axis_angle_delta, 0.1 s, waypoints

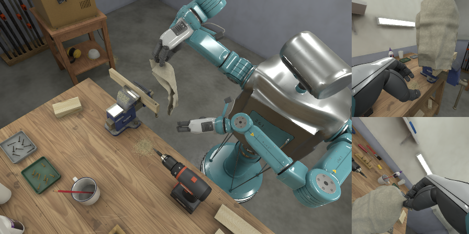R 419 -391 424, 21 -26 -94, 97 -10 24, 0, tips 15 39 125, 22 52 126, 4 52 126. L 410 -261 185, -12 -66 -74, -91 37 -18, 36, tips 15 -21 124, 21 -72 125, 4 -72 125. Camera 819 -32 886, -47 -32 -82, -66 75 8

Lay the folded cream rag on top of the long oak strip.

right position: -0.1 -2.7 -3.1; rotation: 0.18 0.26 -0.95 13.4; thumb: 0.2 2.3 -0.9; index: -0.2 -1.4 -0.7; middle: 0.0 -0.8 -0.4
left position: 0.0 -0.1 0.0; gripper: 3.6; thumb: 0.0 0.1 0.0; index: 0.0 -0.1 0.0; middle: 0.0 0.0 0.0
